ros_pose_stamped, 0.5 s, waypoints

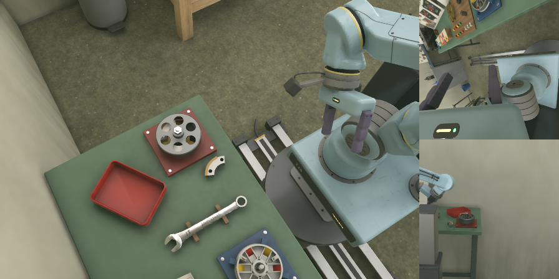R 230 -25 1037, 40 55 -73, -2 -79 -61, 72. Camera 590 115 1692, -20 -34 -92, -86 51 1
pose: {position: {x: 0.2304, y: -0.0246, z: 1.0372}, orientation: {x: -0.927, y: 0.078, z: -0.192, w: 0.311}}
gripper: {position: 0.0720}

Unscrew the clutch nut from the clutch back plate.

pose: {position: {x: 0.2431, y: -0.1016, z: 1.0435}, orientation: {x: -0.943, y: 0.052, z: -0.143, w: 0.295}}
